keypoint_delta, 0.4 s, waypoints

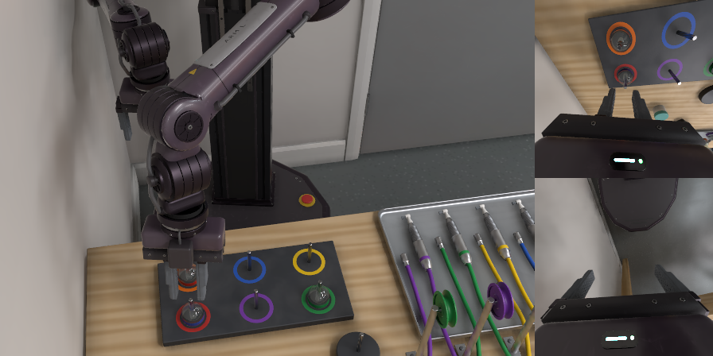R -206 906 941, 0 100 0, 100 0 -5, 110. L -117 857 557, -1 97 -26, 100 0 -5, 30. Camera 947, 0 74 67, 100 0 0

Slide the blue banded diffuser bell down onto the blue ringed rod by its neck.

R500500500500500500500500500 L502526501
